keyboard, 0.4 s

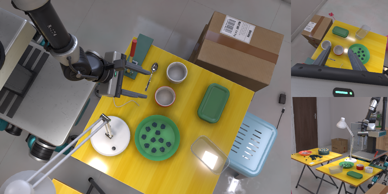R -4 846 210, 65 76 -2, -15 10 -98, 69. Camera 1126, 0 98 19, 100 0 0

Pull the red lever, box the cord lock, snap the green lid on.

> a17 f27 w42 k4 q14 l5
